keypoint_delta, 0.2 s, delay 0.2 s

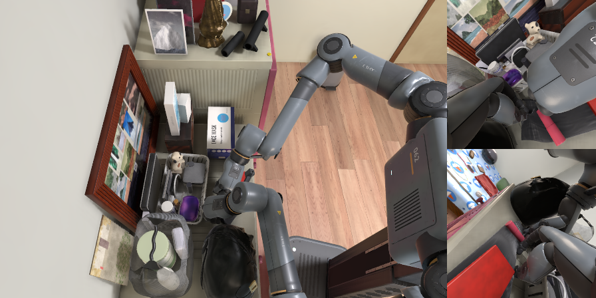R 6 936 390, -45 89 -3, -18 -12 -98, 12, tips 17 27 124, 25 69 126, 6 44 75, -13 40 67. L 1 922 312, 14 99 -1, 98 -14 -11, 0, tips 15 -41 124, 24 -49 125, 6 -48 125, -13 -47 121. Camera 2058, 1 86 51, 100 -2 0

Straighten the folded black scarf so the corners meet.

R500504499502501506500500497t500500500i500502500m500500500r500500500 L497501498500500501500500501t504479492i499513495m500507496r500499500
